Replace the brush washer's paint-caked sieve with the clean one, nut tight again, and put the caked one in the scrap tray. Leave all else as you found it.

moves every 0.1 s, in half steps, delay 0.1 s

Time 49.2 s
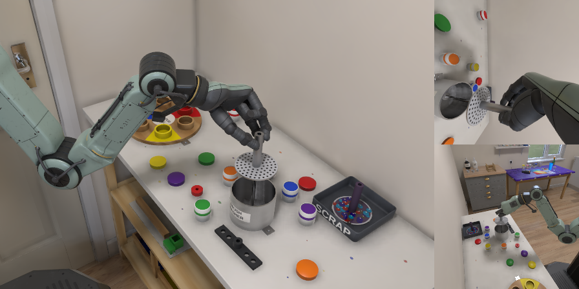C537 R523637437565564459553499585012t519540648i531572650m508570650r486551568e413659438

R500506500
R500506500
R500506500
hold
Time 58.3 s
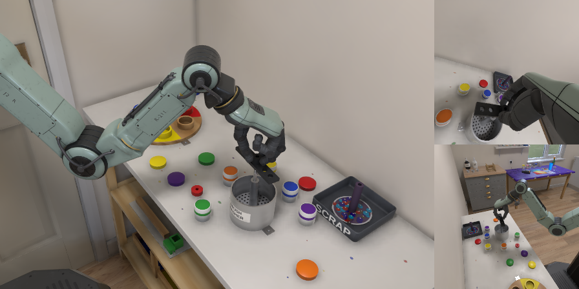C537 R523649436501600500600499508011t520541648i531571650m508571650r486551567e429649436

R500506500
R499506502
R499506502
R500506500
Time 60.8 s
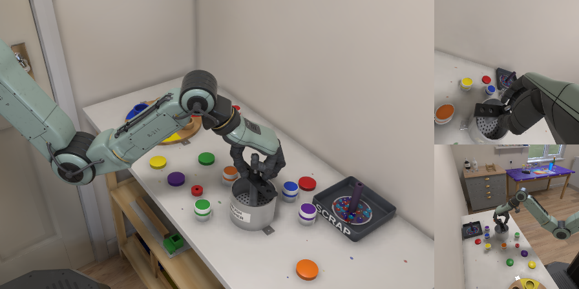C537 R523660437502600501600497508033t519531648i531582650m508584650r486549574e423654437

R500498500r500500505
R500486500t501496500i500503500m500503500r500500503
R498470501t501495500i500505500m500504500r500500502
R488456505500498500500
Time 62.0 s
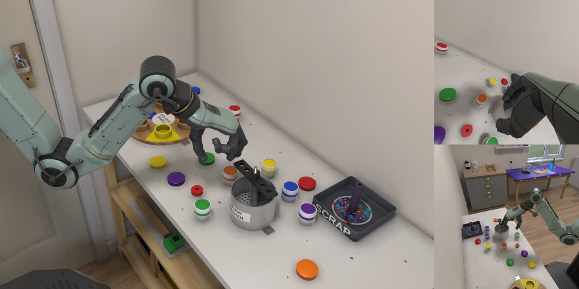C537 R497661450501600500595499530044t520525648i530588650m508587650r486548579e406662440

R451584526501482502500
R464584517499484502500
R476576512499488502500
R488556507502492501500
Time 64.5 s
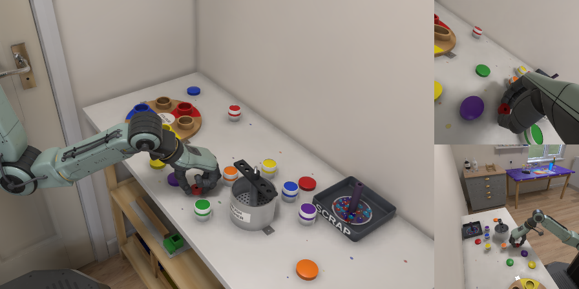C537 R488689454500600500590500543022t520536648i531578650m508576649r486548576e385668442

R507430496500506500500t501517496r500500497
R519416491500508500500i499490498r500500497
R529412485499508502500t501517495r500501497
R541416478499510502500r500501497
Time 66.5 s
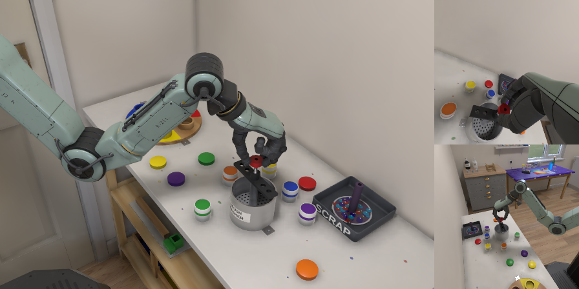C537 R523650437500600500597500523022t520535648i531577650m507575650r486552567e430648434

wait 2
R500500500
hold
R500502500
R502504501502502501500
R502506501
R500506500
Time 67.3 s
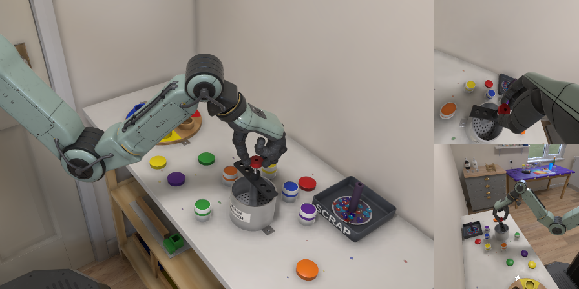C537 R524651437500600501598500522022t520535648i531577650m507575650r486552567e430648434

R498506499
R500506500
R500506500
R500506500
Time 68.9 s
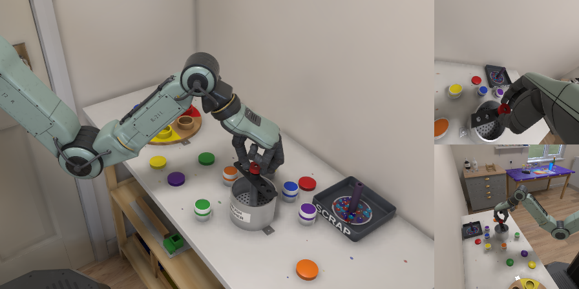C537 R524655437500600501596500473021t519536648i530577650m509575650r486552567e426651442

R499500502498562499500
R499500502500550500500
R499500502499538502500t504529490i498485495m499485494
R499500502499522502500t501510497i499495498m500495498
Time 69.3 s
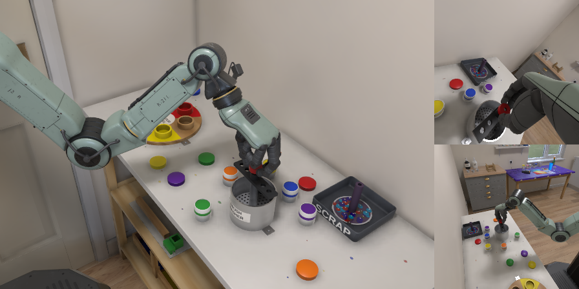C537 R524655437501600500577500436021t518536648i530577650m509575650r486552567e429649448

Rt500499500i500501500m500501500
R500502500
R500506500t500499500
R502508499i500501500m500501500
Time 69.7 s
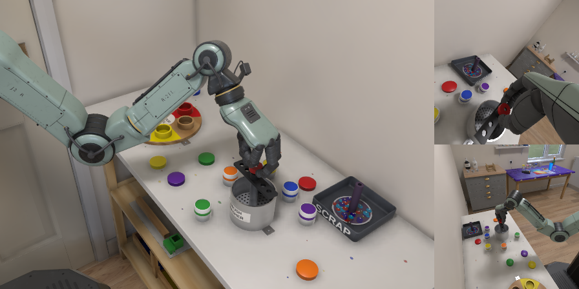C537 R524655437500600500573500431025t518534648i530578650m509577650r486552567e430649448

R505506497t500498500i500503500m500503500
R508504494t501494500i500507500m500508500r500498504
R513500491t501490500i500509500m500510500r500497507
R524500496500494500500t502491500r500497508
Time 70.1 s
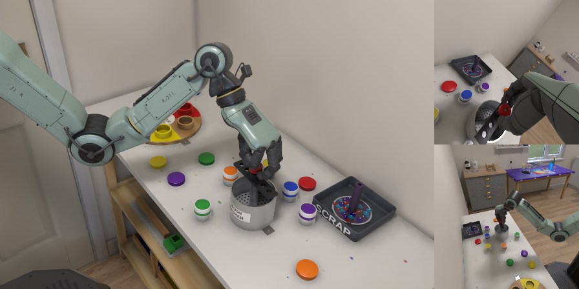C537 R525656436500600500573500431035t518528648i530583650m509582650r486551569e430648448

R536500504500490500500t502494500i500503500r500498508
R541500501501490498500t504498500
R538502490501490498500t504503500r500500504
R528500475500488500500t502506500
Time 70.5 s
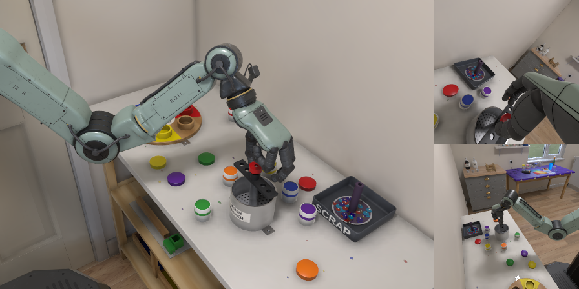C537 R532656436500600500577501437053t520516649i530588650m509588650r486548578e435645446

R514500464498488499500t500508500
R498500462499490498500t497509500
R481502465501490498500t492509500
R465502476500488500500t489503500
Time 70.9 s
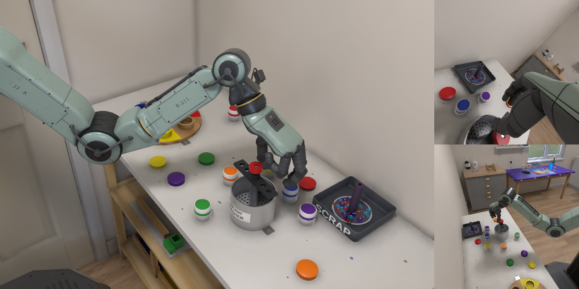C537 R535656430500600500582500443041t530528648i530588650m509588650r486549579e435645443

R458504493500486500500t487496500
R459506511500486500500t490491501
R467504528500488500500t494489501
R483502539499488502500t498489501
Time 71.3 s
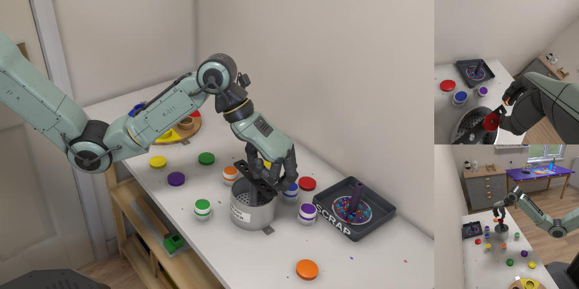C537 R528656429500600500587500451039t515530648i530588650m509588650r486549579e429650442

R496502543499488502500t502492501
R513500537500488500500t504495501
R527500528500490500500t506498501
R536500512500490500500t505501500
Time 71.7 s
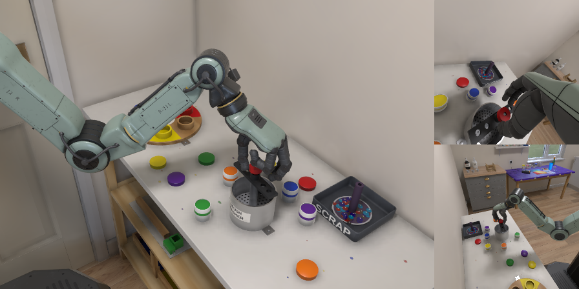C537 R528656437500600500591500459050t514519649i530588650m509588650r486549579e430649444

R538500498500488500500t506505500
R534500483501488498500t504508499
R525502470501490498500t502511499
R508500463500490500500t497511499
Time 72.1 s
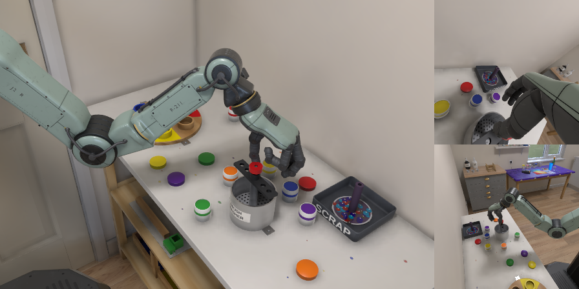C537 R536656437500600500594500467050t525519649i530588650m509588650r486549579e434646442

R492500460500488500500t494508499
R476500468501488498500t491503499
R462504481500488500500t490497500
R458504501500488500500t492492501
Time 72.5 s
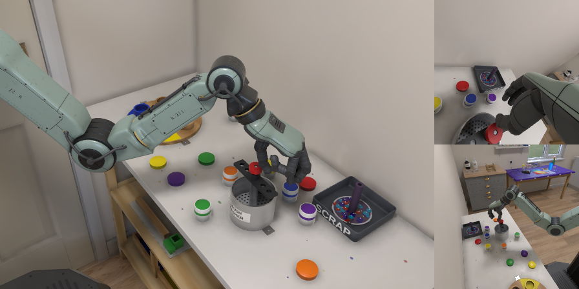C537 R534656430500600500597500474034t522535647i530588650m509588650r486549579e432647438

R460504516500488500500t496489502
R471504529499488502500t499488502
R485502537499488502500t502490502
R503500540500490500500t505493501
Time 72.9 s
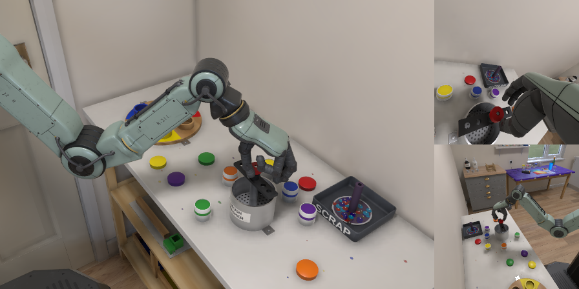C537 R527656434500600500599500483044t513525648i530588650m509588650r486549579e428650439

R516502538500490500500t507497501
R528502525502488501500t507501500
R537500510502488501500t506504500
R537500494500490500500t504507500
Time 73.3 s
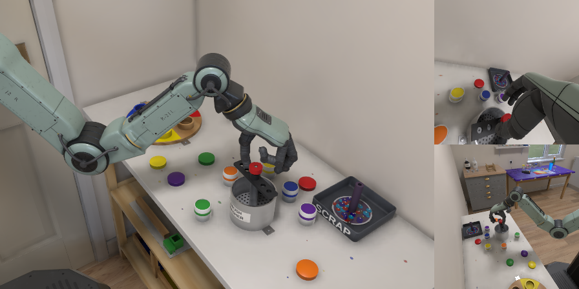C537 R531657441499600500600501492054t519515649i530588650m509588650r486549579e431648440

R533500480501490498500t501510499
R519500468501490498500t498510499
R503500461501488498500t493509499
R484502462500488500500t491503499
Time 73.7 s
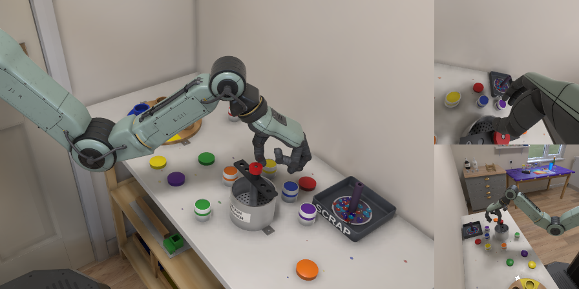C537 R537656438500600500600500500041t528528648i530588650m509588650r486549579e434645437

R470504467500488500500t490497500
R460504487500488500500t492491501
R457504505500488500500t495488502
R463502521500488500500t498488502
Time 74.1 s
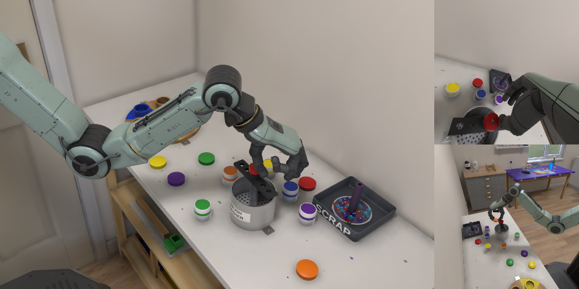C537 R531656433500600500600500508037t516532647i530588650m509588650r486549579e430648434

R472502532499490502500t502490501
R491502539499490502500t504494501
R507502541500488500500t506498501
R520500531500488500500t505501500
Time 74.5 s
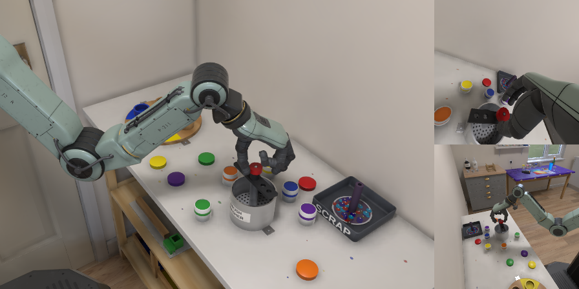C537 R527657440500600500599500517051t515518649i530588650m509588650r486549579e429649437

R531500521500490500500t506504500
R538500506500490500500t504508500
R538500492500488500500t501510499
R530500475501488498500t497511499
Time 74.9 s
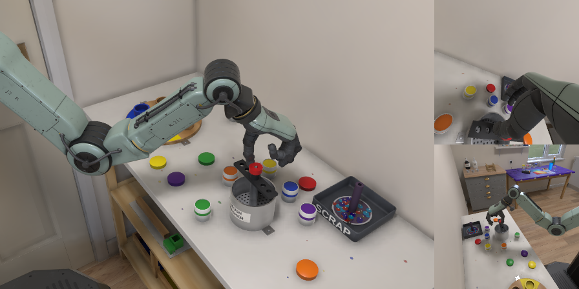C537 R533657444499600500597501526052t525517649i530588650m509588650r486549579e435645437

R517500461501490498500t493509499
R498500456501490498500t491503499
R478502459500488500500t491498500
R464504473500488500500t494494501
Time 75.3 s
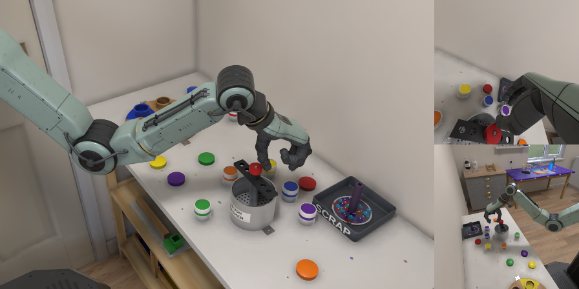C537 R536656437500600500594500533035t521534647i530588650m509588650r486549579e436643432

R455502491500488500500t497491501
R457502511500488500500t500492501
R465500521500490500500t502493501
R481500517t503496501
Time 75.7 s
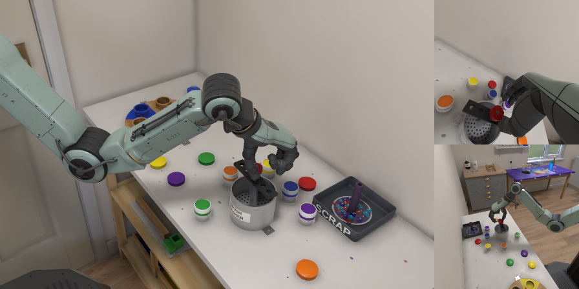C537 R527657436500600500591500542044t515525648i530588650m509588650r486549579e431648432

Rt503498500
Rt503501500
R501500498t502502500
R499500502500498500500t501502500
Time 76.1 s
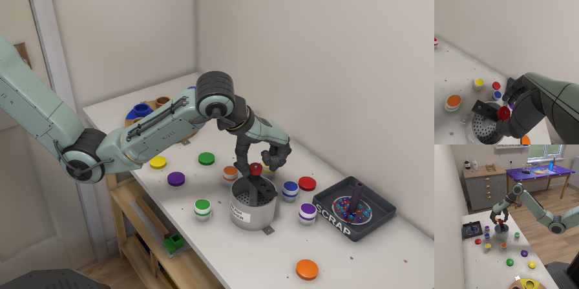C537 R526657438500600500590500543047t519522649i530588650m509588650r486549579e430648432

R501500519500496500500
R505500535500494500500
R516500538500494500500t501502500
R527500530500492500500t501505500
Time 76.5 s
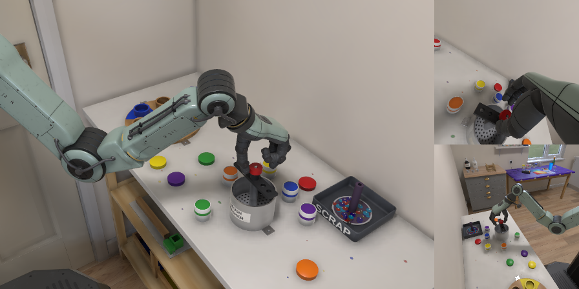C537 R526657442500600500589500546049t518520649i530588650m509588650r486549579e432647434

R535500516500492500500t501508499
R541498501500494500500t498509499
R536500481501494498500t495509499
R524500467501492498500t493505499
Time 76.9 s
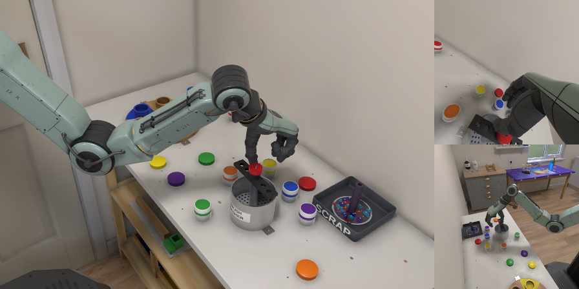C537 R533657446499600500586501550043t525526649i530588650m509588650r486549579e437642434

R507500458500492500500t492500500
R492500456500492500500t493495500
R474502468501492498500t495492501
R460502480501492498500t498490501
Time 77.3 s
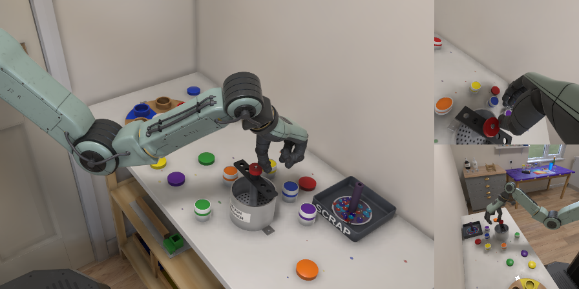C537 R534657437500600500583500555036t517533647i530588650m509588650r486549579e437642430

R456500500500492500500t500492501
R460500516500494500500t502494501
R474502532500494500500t503498501
R489500540499492502500t504500500
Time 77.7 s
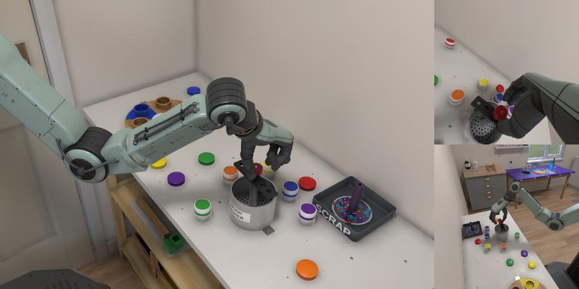C537 R526657438501600500580499559047t516522649i530588650m509588650r486549579e432646431

R507500541499492502500t503502500
R523500538500494500500t503504500
R535500524502494501500t501505500
R542500507502492501500t500507499
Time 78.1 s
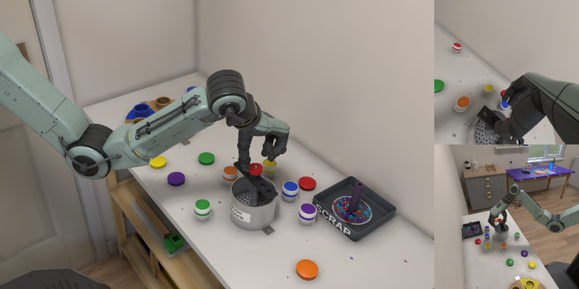C537 R527657447500600500577500564049t521520649i530588650m509588650r486549579e436644434

R539500486500492500500t498506499
R533500470501494498500t494506499
R519500453501496498500t493500500
R503500445t493497500
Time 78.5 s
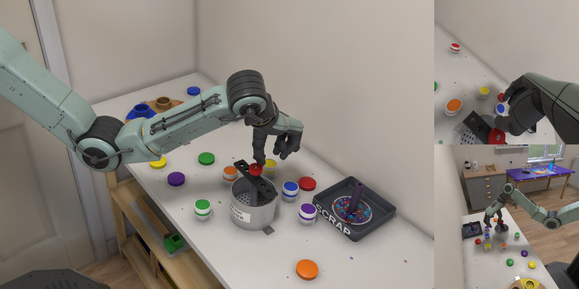C537 R535657444500600500574500568038t522531648i530588650m509588650r486549579e441638431

R479502450t495494501
R458500465t500496501
R447500489
R449500511t503502500i500498500m500498500
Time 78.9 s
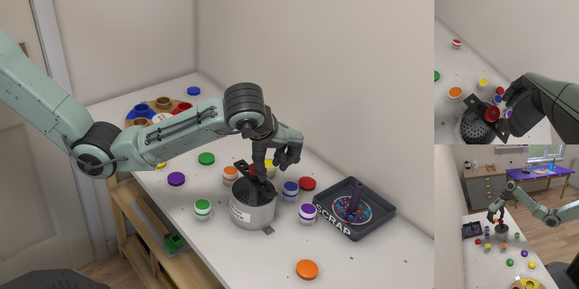C537 R529657435501600500574499568043t517526649i530588650m509588650r486549579e436642427

R468500512t502506500i500495500m500494500
R487500503t501510500i500492500m500491500
Rt500511500i500490500m500489500
Rt500504500i500490500m500494500
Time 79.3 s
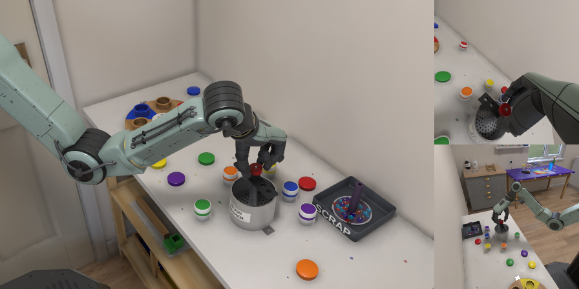C537 R523657436501600500573500568030t520532649i530582650m509581650r486549579e433645428

Rt500499500i500495500m500499500
Rt500507498i500498499m499495498
Rt502522493i499492497m499489495r500500497
Rt503527491i499490496m499487494
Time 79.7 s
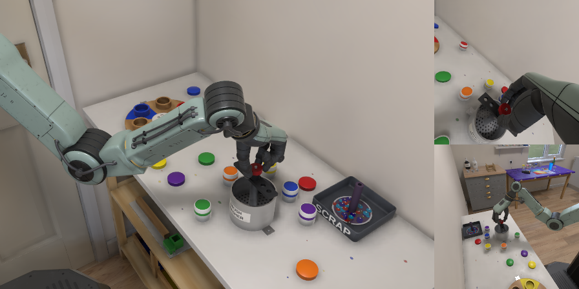C537 R524657437500600500573500568024t519534649i531577650m508578650r486549579e433645428

R500500500500502500500m499487495r500500496
R500498500500514500500t502525492i498489497m499486495r500500497
R500498500500528500500t502527491i498488497r500500497
R499498502500544500500i498488496m500485494r500500497
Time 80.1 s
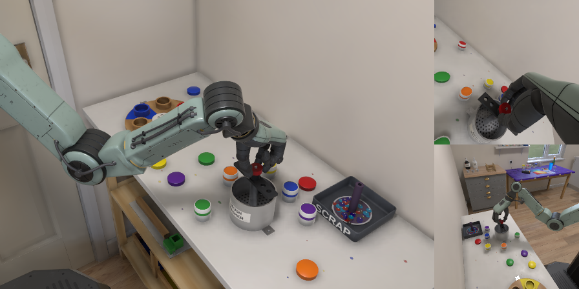C537 R524657436500600500578500562022t520536648i531576650m508577650r486549575e431646429

R499498502500554500500m500486494r500501497
R500500500500558500500t503528490r500501497
R500500500498560499500t503529489i498488496m499484494r500501497
R500498500498560499500r500501497
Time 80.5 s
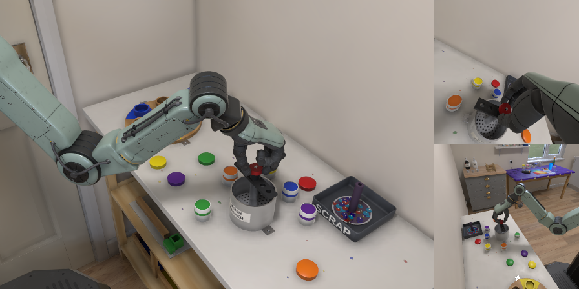C537 R523657437500600501597500525021t519536648i531576649m508578650r486550571e426651435

R500498500500558500500r500501497
R500500500500558500500t504528490m499485494r500501498
R500498500498560501500
R500498500498560501500
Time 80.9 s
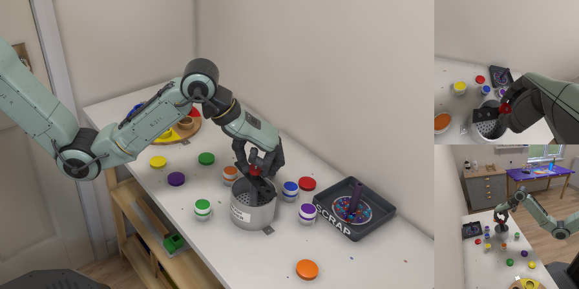C537 R523657437500600501598500481021t519537648i531576649m508578650r486551568e425652441

R500498500500558500500t504526491i497489497r500501499
R500498500500548500500
R500498500500536500500m500485494
R499498498499520502500t506525491m500486494
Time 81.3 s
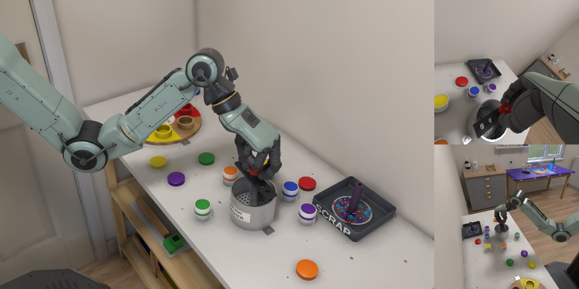C537 R524657437500600500583500444021t517537648i530576650m508578650r486552567e427651446

hold
hold
R498498499500500500500t505519495i499493498m499489496
Rt502506499i500497499m500496499
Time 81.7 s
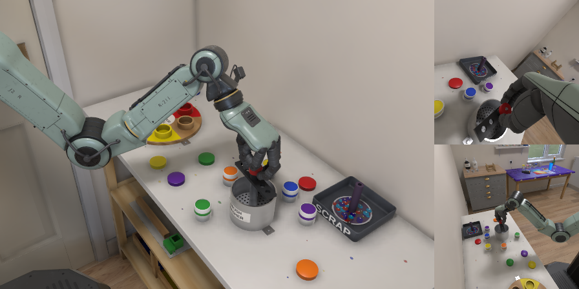C537 R524657437500600500580500440021t517536648i530575650m508578650r486552567e427650447

R499496498t500499500i500501500m500501500
R499498498500498500500
R498498499500488500500i499501500m500501500
R498498499500474500500t500500499i499501500m500501500
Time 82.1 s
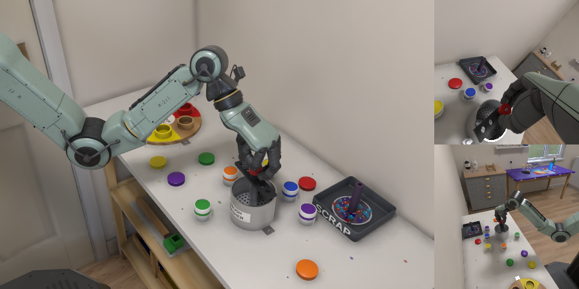C537 R524657437500600500581500441026t517534649i531577650m508580650r486552567e427651446

R498498499500460500500t500498500i500503500m500503500
R499498498500450500500t501493500i500507500m500506500r500498504
R498500499500446500500t502492500i500508500m500505499r500497507
R500500500502446501500t502495500i500505500r500497508
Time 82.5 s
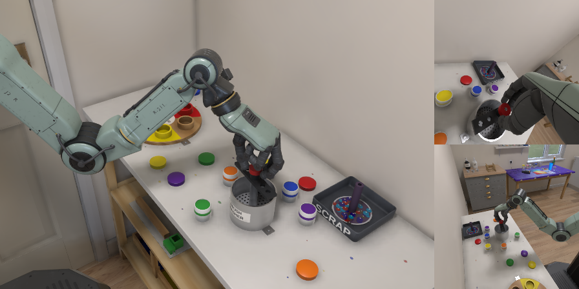C537 R523657437500600499595500469034t518530648i531582650m508584651r486551569e425652442

R500500500502446501500r500499507
R501500498500446500500r500500506
R499500498500446500500
R500500500502446501500
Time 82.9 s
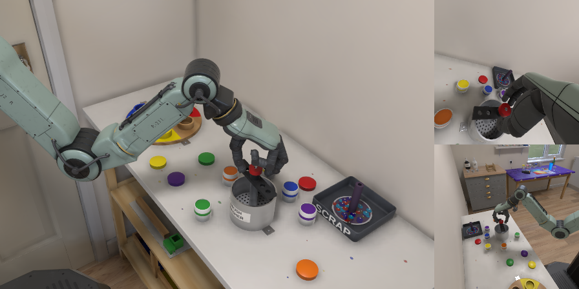C537 R524657437500600499600500505040t519526648i531585650m508586650r486549577e426652437

R500500500502448499500
R501500498502450499500t500501500i500498500m500499500
R500500500502456501500t500505500i500495500m500495500
R500498500500468500500t500508500i500492500m500492500
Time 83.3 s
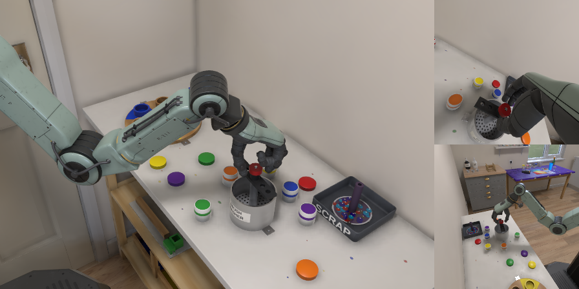C537 R524657437500600500588500548039t519527648i531585650m508585650r486549579e430648431

R498500499500484500500t500511500i500490500m500490500
R498502499i500495500m500495500
R500502500t500499500i500499500m499500500
Rt502512496i499493497m499494497r500500499
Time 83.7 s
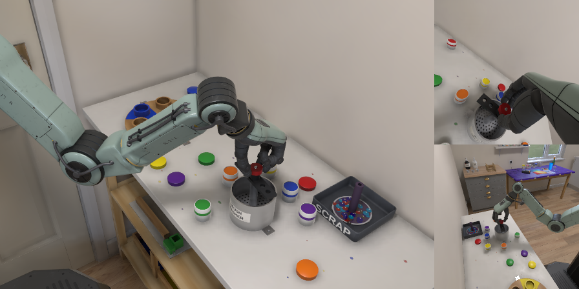C537 R523657437500600500582500557025t519534649i531578651m508578650r486549579e431647430

R500502500500512500500t503526490i498486495m499487494r500500496
R500502500500526500500t504536485i497481493m499482492
R500500500500540500500t505536486i497481494r500500496
R500500500500550500500t506536486i497481494m499482493r500500497
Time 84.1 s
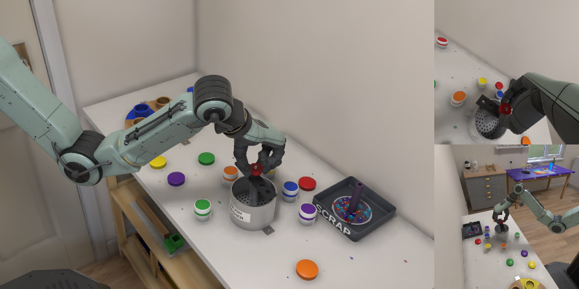C537 R523657437500600500591500541021t516536647i531576649m507577649r486549575e429649432

R500500500500554500500t508536486r500500497
R501500498500554500500t509535486m500482493r500501497
R501500498498554501500t510533487i498484494m500483492r500501497
R501500498498554501500t511531489i498486495m499484493r500501497
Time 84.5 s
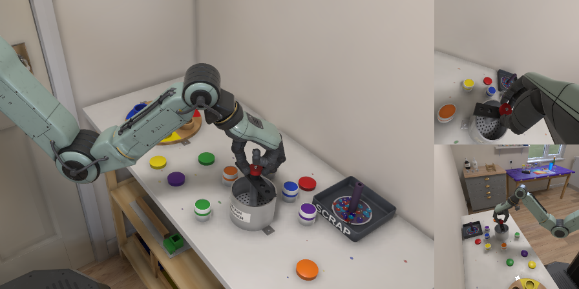C537 R523657437500600500600500502021t514536648i531574649m509578650r486550571e425652438

R499500498500556500500t512528490i497488496r500501497
R499500498500556500500t512527491i497489496m499485494r500501497
R499500498498554501500t513526491r500501498
R497500495498554501500t512525492i498490497m499484494r500501499
